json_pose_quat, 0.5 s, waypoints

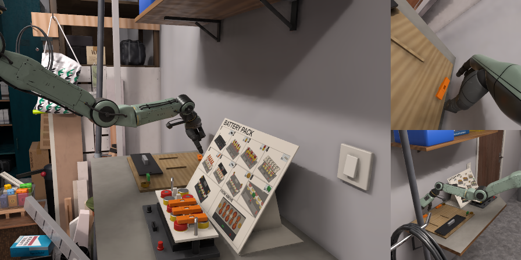R 833 -314 72, 24 -35 -91, 83 56 0, 57, tips 19 4 149, 19 108 150, 8 52 89, -13 48 79. Base. Camera -422 -1006 453, 85 49 -20, 50 -87 2
{"arm": {"position": [0.833, -0.314, 0.072], "rotation": [0.191, 0.457, 0.863, -0.100], "gripper": 0.057, "thumb": [0.019, 0.004, 0.149], "index": [0.019, 0.108, 0.150], "middle": [0.008, 0.052, 0.089], "ring": [-0.013, 0.048, 0.079]}, "base": [0.000, 0.000, 0.000]}

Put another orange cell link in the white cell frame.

{"arm": {"position": [0.834, -0.315, 0.031], "gripper": 0.058, "index": [0.019, 0.107, 0.150], "middle": [0.008, 0.053, 0.089], "ring": [-0.013, 0.049, 0.079]}}
